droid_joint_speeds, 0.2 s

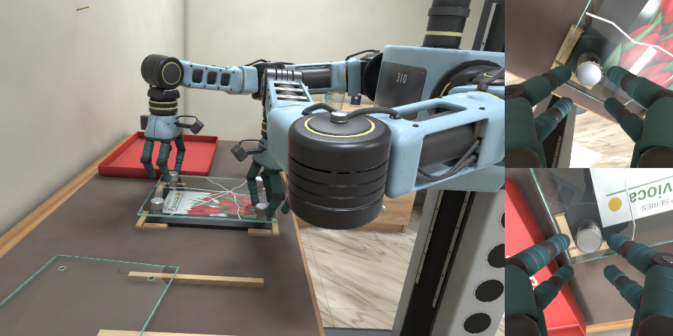R joints 80 14 -74 61 74 -97 -30, 576 -82 818, 0 0 -100, 27 96 0, 34, tips 19 -25 131, 19 25 131, -19 24 131, -19 -24 131. L joints 79 32 -83 124 -97 96 31, 343 57 816, 1 0 -100, 51 -86 0, 33, tips 18 25 131, 19 -24 131, -19 -25 131, -19 25 131. Torso joints 560. Base. Camera 409 670 1118, -4 -94 -35, -100 2 7

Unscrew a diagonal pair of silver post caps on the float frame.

[-0.16, 0.14, 0.21, 0.27, -0.17, -0.13, 2.24, 0.69, 0.000, 0.000, 0.000, 0.000, 0.000, 0.000, 0.000, 0.000, 0.000, 0.000, 0.000, 0.000, 0.04, 0.16, -0.04, 0.09, 0.06, -0.05, -2.27, 0.70, 0.000, 0.000, 0.000, 0.000, 0.000, 0.000, 0.000, 0.000, 0.000, 0.000, 0.000, 0.000, 0.000, 0.000, 0.000, 0.00]
